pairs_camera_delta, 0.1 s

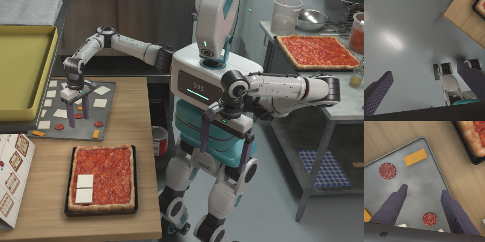R -430 -3 1726, -7 81 58, -55 46 -70, 67. L 121 111 1238, -7 81 59, -77 -41 48, 128. Base. Camera 1114, 7 -81 -59

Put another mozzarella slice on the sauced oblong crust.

R: position x=-32 y=-18 z=+41 rotation rx=+1.2 ry=-6.4 rz=-4.7 | L: position x=+0 y=+0 z=+0 rotation rx=-0.1 ry=+0.0 rz=+0.0 | base forward=+0 left=+0 turn_left=+0.0
